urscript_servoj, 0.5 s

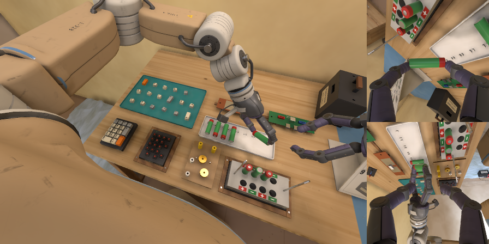R joints 114 38 -106 113 -43 22 -5, 378 -84 204, 0 60 -80, -100 -2 -1, 43, tips 0 -30 146, 0 30 147. L joints 92 21 -96 97 -45 7 47, 405 -16 117, 3 -63 -78, 52 67 -52, 59, tips 0 38 146, 0 -38 146. Torso joints 465. Base. Head 35 56. Camera 84 39 523, 46 32 -83, 57 -82 0
servoj([1.9973, 0.6716, -1.8426, 1.9715, -0.7572, 0.3897, -0.0866]) # right
rq_move(168) # right
set_thumb([0.000, -0.030, 0.146]) # right
set_index([0.000, 0.030, 0.147]) # right
servoj([1.6114, 0.3728, -1.6815, 1.6990, -0.7914, 0.1167, 0.8238]) # left
rq_move(136) # left
set_thumb([0.000, 0.038, 0.146]) # left
set_index([0.000, -0.038, 0.146]) # left
set_torso([0.465])
set_base([0.000, 0.000, 0.0000])
set_head([0.6083, 0.9698])

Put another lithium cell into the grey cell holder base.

servoj([1.9726, 0.7040, -1.8315, 1.9571, -0.7269, 0.4058, -0.0934]) # right
set_index([0.000, 0.031, 0.147]) # right
servoj([1.5036, 0.4964, -1.5252, 1.8257, -0.7442, 0.1298, 1.3396]) # left
rq_move(166) # left
set_thumb([0.000, 0.019, 0.142]) # left
set_index([0.000, -0.011, 0.140]) # left
set_base([0.000, 0.000, 0.0001])
